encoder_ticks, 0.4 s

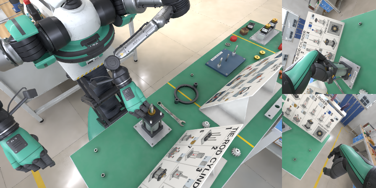R joints 109 102 -90 129 81 -67 25, 416 -365 210, -2 0 -100, 100 8 -2, 21, tips 15 22 124, 15 72 125, 6 43 74, -10 40 67, -22 39 60. L joints 114 17 -106 113 57 -81 69, 463 -28 151, 16 35 -92, -90 43 0, 1, tips 15 -35 124, 16 -58 124, 6 -44 71, -10 -40 63, -21 -39 56. Torso joints 235. Base. Camera 756 -223 733, -50 34 -80, 65 76 -8
3291,3207,1024,3518,2970,1285,2330,21,15,22,124,15,72,125,6,43,74,-10,40,67,-22,39,60,3344,2241,838,3335,2700,1131,2837,1,15,-35,124,16,-58,124,6,-44,71,-10,-40,63,-21,-39,56,235,0,0,2048

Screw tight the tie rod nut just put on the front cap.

3288,3207,1024,3516,2970,1287,2329,21,15,22,124,15,72,126,6,44,74,-10,40,67,-21,39,59,3375,2431,783,3399,2786,1561,2276,0,16,-49,120,18,-48,122,6,-44,66,-10,-41,58,-21,-40,54,235,0,0,2048
